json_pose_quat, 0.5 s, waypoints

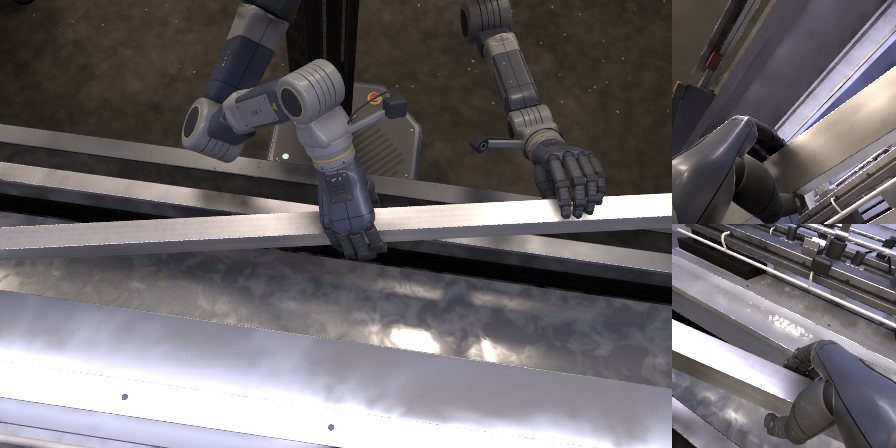R 511 -352 1140, 25 29 -92, 82 -57 5, 46, tips 15 16 124, 21 78 125, 4 77 125, -13 78 121, -27 80 109. L 668 -126 1166, 84 -54 -2, 1 6 -100, 44, tips 15 -11 124, 21 -70 126, 5 -70 125, -12 -70 122, -28 -69 109. Camera 722 -597 1988, -28 22 -94, 60 80 1
{"right": {"position": [0.511, -0.352, 1.140], "rotation": [0.069, -0.868, -0.457, -0.182], "gripper": 0.046, "thumb": [0.015, 0.016, 0.124], "index": [0.021, 0.078, 0.125], "middle": [0.004, 0.077, 0.125], "ring": [-0.013, 0.078, 0.121], "little": [-0.027, 0.080, 0.109]}, "left": {"position": [0.668, -0.126, 1.166], "rotation": [0.352, -0.324, 0.637, -0.604], "gripper": 0.044, "thumb": [0.015, -0.011, 0.124], "index": [0.021, -0.070, 0.126], "middle": [0.005, -0.070, 0.125], "ring": [-0.012, -0.070, 0.122], "little": [-0.028, -0.069, 0.109]}}

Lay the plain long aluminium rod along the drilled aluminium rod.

{"right": {"position": [0.520, -0.338, 1.141], "rotation": [0.069, -0.867, -0.456, -0.189], "gripper": 0.033, "thumb": [0.015, 0.023, 0.124], "index": [0.021, 0.071, 0.125], "middle": [0.004, 0.069, 0.125], "ring": [-0.013, 0.068, 0.121], "little": [-0.027, 0.070, 0.109]}, "left": {"position": [0.667, -0.124, 1.170], "rotation": [0.353, -0.323, 0.635, -0.607], "gripper": 0.029, "thumb": [0.017, -0.059, 0.109], "index": [0.020, -0.051, 0.120], "middle": [0.004, -0.064, 0.123], "ring": [-0.012, -0.066, 0.120], "little": [-0.028, -0.067, 0.109]}}
